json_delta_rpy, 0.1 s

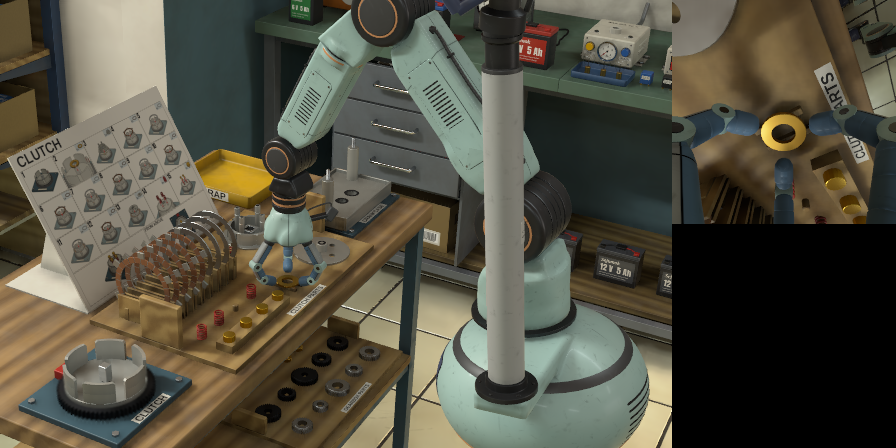R 415 -27 22, 0 0 -100, -50 86 0, 49, tips 0 -32 133, 28 16 133, -28 16 133. Base. Camera -481 1501 1049, 41 -79 -46, -88 -48 3

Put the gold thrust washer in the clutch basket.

{"arm": {"position": {"x": -0.1, "y": -0.1, "z": -0.6}}}
